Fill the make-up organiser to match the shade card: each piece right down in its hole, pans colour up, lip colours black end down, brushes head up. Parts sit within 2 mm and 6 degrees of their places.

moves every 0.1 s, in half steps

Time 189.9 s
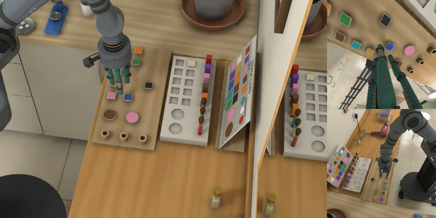C555 R467853525504600502592497461042e438727518

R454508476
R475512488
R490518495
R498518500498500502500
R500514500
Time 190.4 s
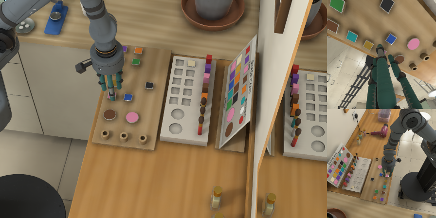C555 R461857521502600501592499461042e439728517

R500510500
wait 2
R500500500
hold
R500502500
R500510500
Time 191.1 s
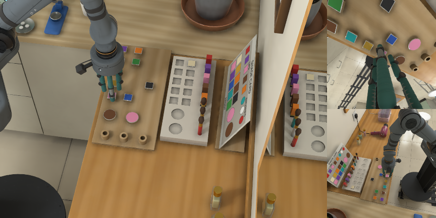C555 R461859521502600501592499461042e440729517

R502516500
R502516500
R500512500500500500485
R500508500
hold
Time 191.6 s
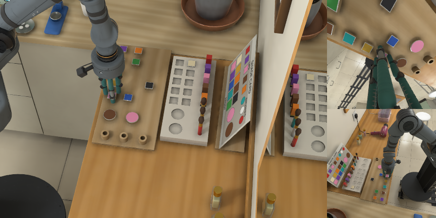C555 R461862521502600501592499461032e442732518

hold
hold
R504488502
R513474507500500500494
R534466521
